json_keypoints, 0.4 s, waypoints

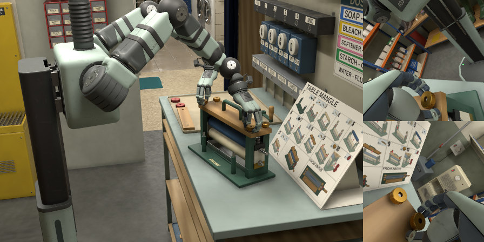R 523 -215 1059, -1 0 -100, 21 -98 0, 35, tips 13 15 104, 19 63 105, 6 62 105, -8 35 50. L 486 84 1058, 0 -5 -100, 71 70 -4, 34, tips 13 -17 104, 20 -63 105, 5 -64 105, -9 -35 50. Base. Camera -105 -1349 1605, 30 88 -38, 94 -34 -3
{"right": {"points": [523.9, -215.2, 1178.9, 517.3, -188.6, 1058.9, 528.8, -241.9, 1058.9], "thumb": [13.3, 15.1, 104.4], "index": [19.5, 62.6, 105.3], "middle": [5.6, 61.9, 105.1], "ring": [-8.1, 34.9, 49.6]}, "left": {"points": [486.3, 89.6, 1177.7, 505.2, 102.4, 1056.9, 467.2, 64.8, 1058.8], "thumb": [13.1, -17.0, 103.9], "index": [20.2, -62.8, 104.6], "middle": [5.4, -63.5, 104.6], "ring": [-8.8, -35.2, 49.8]}, "base": [0.0, 0.0, 0.000]}

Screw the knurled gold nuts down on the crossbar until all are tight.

{"right": {"points": [524.7, -215.9, 1178.4, 515.6, -189.3, 1058.5, 532.1, -242.7, 1058.4], "thumb": [12.5, 15.0, 104.4], "index": [20.3, 63.2, 105.3], "middle": [5.6, 63.8, 105.0], "ring": [-8.1, 33.8, 54.1]}, "left": {"points": [485.7, 89.5, 1178.3, 504.3, 105.1, 1057.4, 467.6, 61.9, 1059.4], "thumb": [13.1, -15.5, 103.9], "index": [20.2, -63.6, 104.5], "middle": [5.4, -63.4, 105.2], "ring": [-8.8, -33.8, 55.7]}, "base": [0.0, 0.1, 0.001]}
